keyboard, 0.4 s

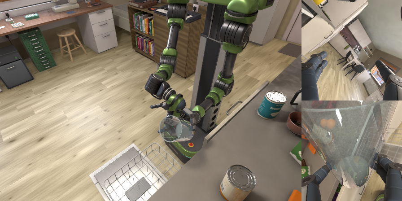R 106 608 472, 24 69 -69, -82 52 23, 83, tips 0 -49 145, 12 51 147, -12 50 146. L 1 697 615, -82 -16 -55, -29 -72 63, 117, tips 0 67 145, 12 -67 146, -12 -67 146. Camera 1687, -3 68 74, 100 5 0

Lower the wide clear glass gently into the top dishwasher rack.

R> a72 f26 w45 i12 e3 l11 x15 L> d1 r10 w1 k1 x1
